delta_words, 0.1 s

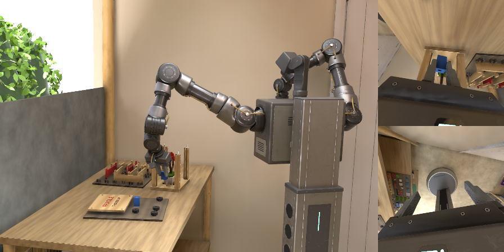R 493 329 2277, 0 100 0, 97 0 22, 110. L -109 520 1949, 21 85 48, -91 0 41, 23. Base. Camera 618, 0 15 99, 100 -2 0

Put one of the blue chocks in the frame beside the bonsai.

R right 0 L right 1 down 7 away 18 ccw 8 close 23 B500500500
